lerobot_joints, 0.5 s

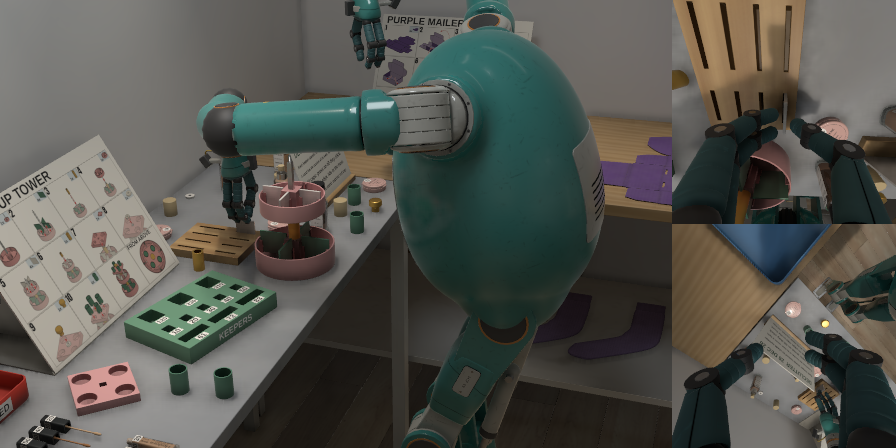R joints 97 100 -60 122 116 -100 -87, 338 -330 307, -1 0 -100, -72 69 1, 46, tips 0 -32 145, 12 31 147, -12 31 147. L joints 92 34 -80 82 -90 82 -23, 482 34 62, -7 1 -100, -1 -100 -1, 12, tips 0 15 145, 12 -14 146, -12 -14 147. Torso joints 468. Base. Camera -414 1702 914, 35 -84 -42, -93 -37 -4
{"right_j1.pos": 97.4, "right_j2.pos": 100.2, "right_j3.pos": -60.3, "right_j4.pos": 122.5, "right_j5.pos": 116.2, "right_j6.pos": -99.7, "right_j7.pos": -87.4, "right_grip.pos": 36, "right_thumb_x.pos": 0.0, "right_thumb_y.pos": -31.9, "right_thumb_z.pos": 145.3, "right_index_x.pos": 11.5, "right_index_y.pos": 31.3, "right_index_z.pos": 146.8, "right_middle_x.pos": -11.5, "right_middle_y.pos": 31.1, "right_middle_z.pos": 146.6, "left_j1.pos": 92.5, "left_j2.pos": 33.7, "left_j3.pos": -80.1, "left_j4.pos": 82.1, "left_j5.pos": -89.8, "left_j6.pos": 82.3, "left_j7.pos": -23.4, "left_grip.pos": 10, "left_thumb_x.pos": 0.0, "left_thumb_y.pos": 15.3, "left_thumb_z.pos": 145.3, "left_index_x.pos": 11.5, "left_index_y.pos": -14.0, "left_index_z.pos": 146.5, "left_middle_x.pos": -11.5, "left_middle_y.pos": -14.2, "left_middle_z.pos": 146.7, "t1.pos": 467.6, "forward.pos": 0.0, "left.pos": 0.0, "turn_left.pos": 0.0}

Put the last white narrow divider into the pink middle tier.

{"right_j1.pos": 97.4, "right_j2.pos": 100.2, "right_j3.pos": -60.3, "right_j4.pos": 122.5, "right_j5.pos": 116.2, "right_j6.pos": -99.7, "right_j7.pos": -87.4, "right_grip.pos": 37, "right_thumb_x.pos": 0.0, "right_thumb_y.pos": -32.2, "right_thumb_z.pos": 145.2, "right_index_x.pos": 11.5, "right_index_y.pos": 31.4, "right_index_z.pos": 146.7, "right_middle_x.pos": -11.5, "right_middle_y.pos": 31.4, "right_middle_z.pos": 146.5, "left_j1.pos": 91.2, "left_j2.pos": 33.1, "left_j3.pos": -80.8, "left_j4.pos": 81.3, "left_j5.pos": -90.8, "left_j6.pos": 81.1, "left_j7.pos": -23.7, "left_grip.pos": 6, "left_thumb_x.pos": 0.0, "left_thumb_y.pos": 11.3, "left_thumb_z.pos": 145.3, "left_index_x.pos": 11.5, "left_index_y.pos": -10.0, "left_index_z.pos": 146.5, "left_middle_x.pos": -11.5, "left_middle_y.pos": -10.2, "left_middle_z.pos": 146.7, "t1.pos": 467.6, "forward.pos": -0.1, "left.pos": 0.0, "turn_left.pos": 0.0}
